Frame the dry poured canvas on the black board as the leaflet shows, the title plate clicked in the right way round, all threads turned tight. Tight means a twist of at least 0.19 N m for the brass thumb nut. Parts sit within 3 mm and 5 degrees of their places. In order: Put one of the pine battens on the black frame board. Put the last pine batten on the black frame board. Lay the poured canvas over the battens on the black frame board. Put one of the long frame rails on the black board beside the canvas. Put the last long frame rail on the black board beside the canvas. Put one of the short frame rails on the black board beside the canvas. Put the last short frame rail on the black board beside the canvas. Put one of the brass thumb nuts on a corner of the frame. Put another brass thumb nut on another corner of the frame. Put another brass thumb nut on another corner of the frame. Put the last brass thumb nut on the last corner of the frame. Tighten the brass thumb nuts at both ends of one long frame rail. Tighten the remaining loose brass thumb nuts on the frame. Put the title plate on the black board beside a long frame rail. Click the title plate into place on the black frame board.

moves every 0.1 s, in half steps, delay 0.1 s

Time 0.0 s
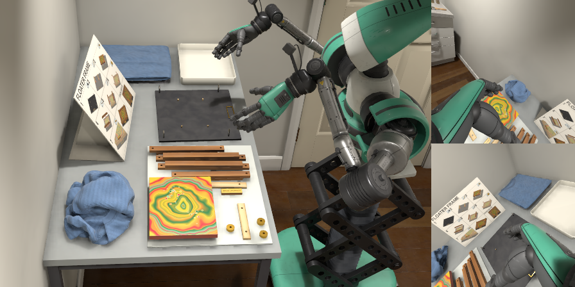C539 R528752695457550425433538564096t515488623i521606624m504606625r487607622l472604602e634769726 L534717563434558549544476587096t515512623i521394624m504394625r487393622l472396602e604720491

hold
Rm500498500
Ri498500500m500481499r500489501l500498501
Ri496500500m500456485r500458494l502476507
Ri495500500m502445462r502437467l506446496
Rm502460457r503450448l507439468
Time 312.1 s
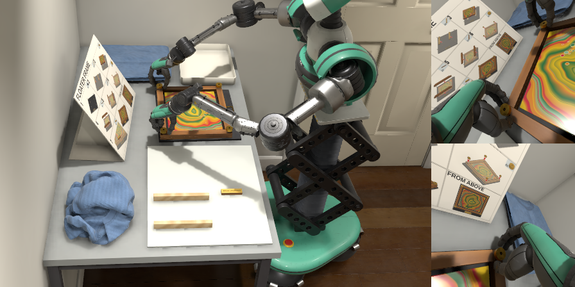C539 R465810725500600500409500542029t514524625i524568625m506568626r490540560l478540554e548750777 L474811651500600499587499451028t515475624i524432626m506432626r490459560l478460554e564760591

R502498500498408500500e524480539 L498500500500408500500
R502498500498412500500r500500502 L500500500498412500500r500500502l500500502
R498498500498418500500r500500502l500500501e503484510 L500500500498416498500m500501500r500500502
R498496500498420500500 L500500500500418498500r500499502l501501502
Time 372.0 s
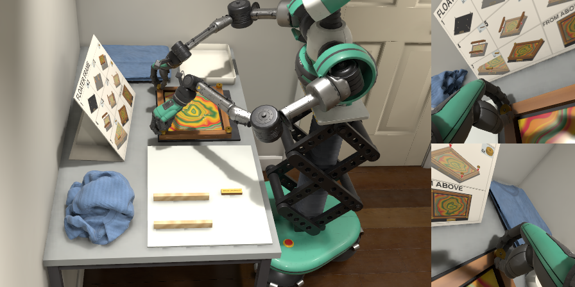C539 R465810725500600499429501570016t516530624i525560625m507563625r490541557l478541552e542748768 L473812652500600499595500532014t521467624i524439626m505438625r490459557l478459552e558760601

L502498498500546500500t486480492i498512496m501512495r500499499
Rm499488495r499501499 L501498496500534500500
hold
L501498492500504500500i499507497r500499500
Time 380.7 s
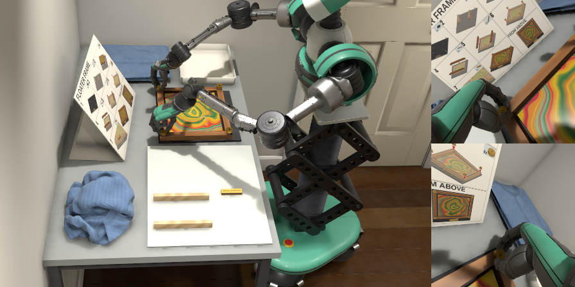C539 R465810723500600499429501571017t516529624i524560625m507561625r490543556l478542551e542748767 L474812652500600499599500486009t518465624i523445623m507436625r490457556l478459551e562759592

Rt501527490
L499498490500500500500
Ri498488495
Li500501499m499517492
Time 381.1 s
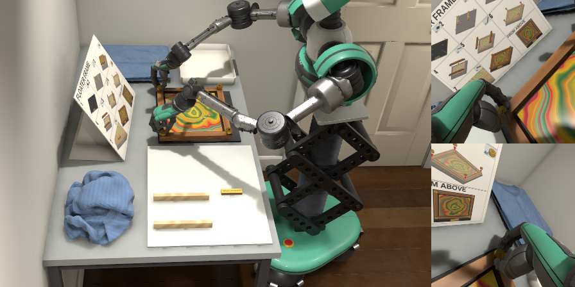C539 R465810723500600499429501570017t516529624i524559625m506561625r490543556l478542551e542748767 L474812651500600500599500486009t518464623i523445624m507436626r490457556l478459551e562759592

R501498506502500500500 L499496492498498500500t495485494m500513494
L499496492498486500500t497495498i500501500m500505498e496492501
Rt500522493i498492497m499491496 L501494492500474500500t500501500i500500501m499500500
Rt500508498i499497499m500497499 L501494494500468500500t499501500i500499500m499499500
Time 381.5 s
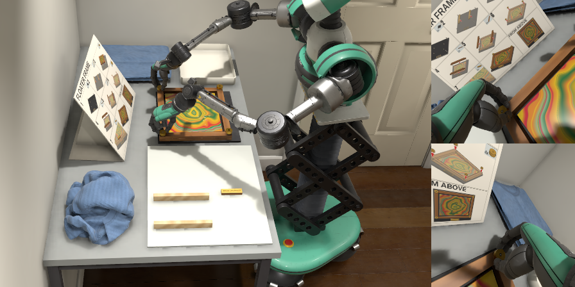C539 R465810723500600499429501570017t516528624i524559625m506561625r490543556l478542551e542748767 L474812651500600499599500490010t519465624i523445623m507435626r490457556l478459551e562758592

Rt500499500i500501500m500501500 L499494494500468498500t499502500i499498500m500499500
Rt500499500i500501500m500501500 L499496494498474498500t499502500i499498499m500499499
Rt500499500i500502500m500502500 L501498494498482500500t499507500i500493500m500496499r500501501l500501501
Rt499499500i500502500m500503500 L501500496500488500500t497510500i500489500m500494499r500501502l501502503
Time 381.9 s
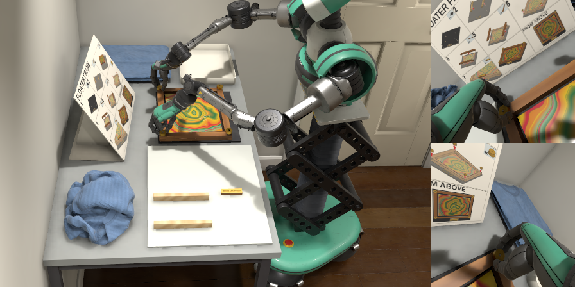C539 R465810723500600499429501570021t516525625i524560625m506561625r490543556l478542551e542748767 L474811651500600499599500511016t519467624i523441624m507432626r490457556l478459551e561759595

R500500502t499497499i500507500m500507500r500499501l500499501 L500500498500492500500i500488501m500496500r500502506l501502505
Rt498497499i500508500m500507500r500499502l501498503 Lt498504501m500501500r500501504
Rr500498506l501498505 Li500499501
Rr500499504 Lr500500502l500500502
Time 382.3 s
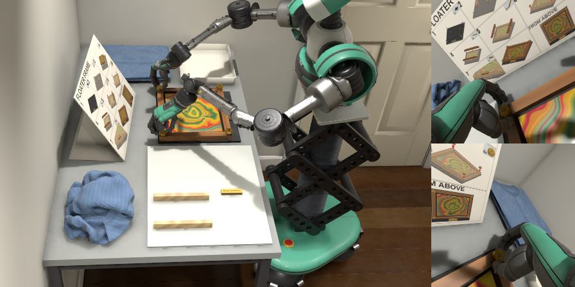C539 R465810724500600500429500571028t516523624i524565625m506566625r490542556l478541551e542748767 L474811650500600499599500517033t516476624i523430625m507427625r490459560l479461555e560759596

Rt500502500r500499507 L502498500
R502496498l500500502 L502496500r500500502l500500502
R502482498t500502501r500499503 L500482500r500500502
R500468500r500500502l500500502 L500468500t499500500r500500502l501500502
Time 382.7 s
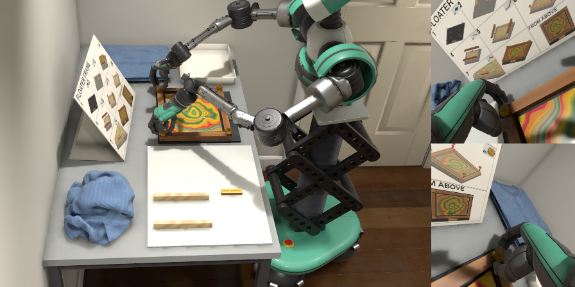C539 R465810724500600500429501570032t515522624i524569625m506570625r490540564l479539556e542748767 L474811650500600499599500517032t516477625i523430626m507430625r490459563l478461557e560759596

R500458500r500500501l500500502 L500458500r500500502
R500456500 L502456500
R500472500 L502472500r500501501
L500490500
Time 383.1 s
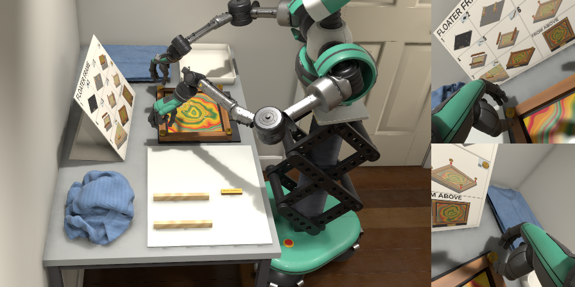C539 R465802724500600500429500570031t515523625i524569625m506570625r490540566l478539559e542746768 L474803650500600499599500517032t515477625i523430626m507430625r490459565l479461559e560756595

hold
R500498500
hold
B497505500
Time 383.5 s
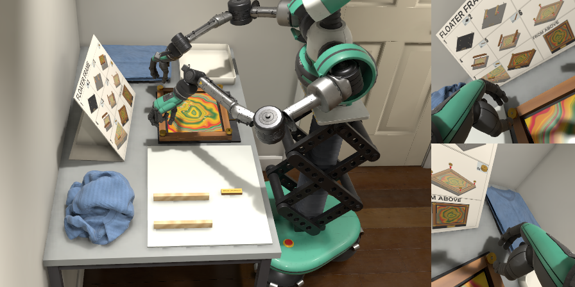C539 R465801724500600500429501570031t515523625i524569625m506570625r490540566l478539559e542745768 L474802650500600499599500517032t515477625i523430626m507430625r490460566l479461559e559756595

B490513500
B483522500
B478529500
B474535499
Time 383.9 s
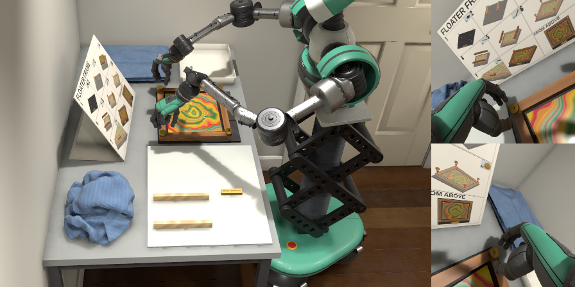C539 R469802720501600499429501570031t515523625i524569625m506570625r490540566l478539559e546745764 L477802646500600499599500517032t515477625i523430626m507430625r490460566l479461559e564756590

B472539499
B471541499
B471539500
B473536500
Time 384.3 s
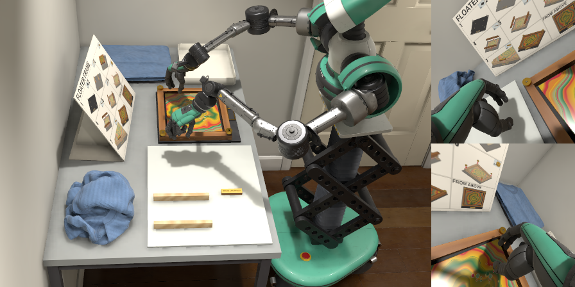C539 R483801705500600500429501571031t515523625i524569625m506570625r490540566l478539559e560745749 L492802631500600499599500517032t515477625i523430626m507430625r490460566l479461559e578756575

B477531500
B482524499
B489515499
B495507500
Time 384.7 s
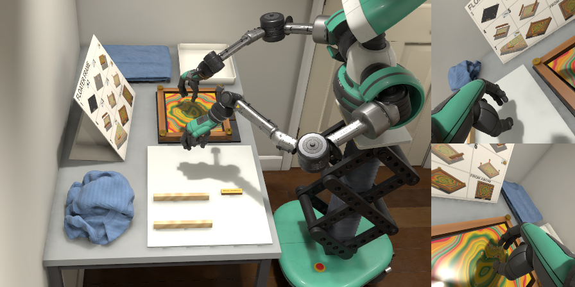C539 R496800692500600500429500571031t515523625i524569625m506570625r490540566l478539559e572745737 L505801618500600499599501517032t515477625i523430626m507430625r490460566l479461559e590756563

hold
hold
hold
hold
